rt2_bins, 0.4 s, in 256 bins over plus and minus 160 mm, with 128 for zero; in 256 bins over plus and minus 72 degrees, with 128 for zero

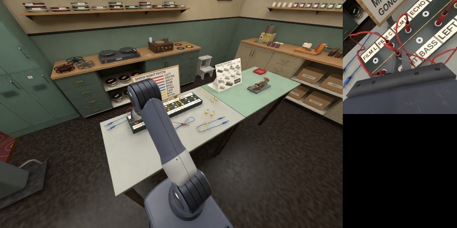R 669 -33 89, 56 -30 -78, -48 -88 0, 13. Base. Head -31 45. Camera 11 111 762, 60 -37 -71, -52 -85 0

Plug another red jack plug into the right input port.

0 128 128 120 128 128 128 255 128 128 128 128 128
